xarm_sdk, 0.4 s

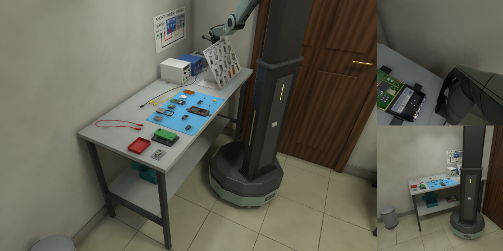R 670 -111 833, -13 32 -94, 37 -86 -35, 0, tips 20 47 127, 24 69 131, 8 54 76, -13 52 68. Base. Camera -1043 1133 1668, 70 -41 -59, -51 -86 -1
arm.set_servo_cartesian([669.8, -111.5, 832.9, -159.6, -0.3, 23.3])
arm.set_gripper_position(0)
arm.move_thumb(19.6, 46.5, 127.3)
arm.move_index(24.3, 69.4, 130.6)
arm.move_middle(8.1, 53.7, 76.1)
arm.move_ring(-13.3, 51.8, 67.7)
base.move(0.0, 0.0, 0.0)

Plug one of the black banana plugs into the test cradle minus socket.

arm.set_servo_cartesian([680.7, -105.2, 834.9, -159.9, -0.5, 23.8])
arm.move_thumb(25.7, 68.0, 113.7)
arm.move_index(29.3, 47.0, 115.5)
arm.move_middle(8.2, 53.6, 75.8)
arm.move_ring(-13.3, 51.2, 68.0)
base.move(-0.1, 0.0, 0.0)
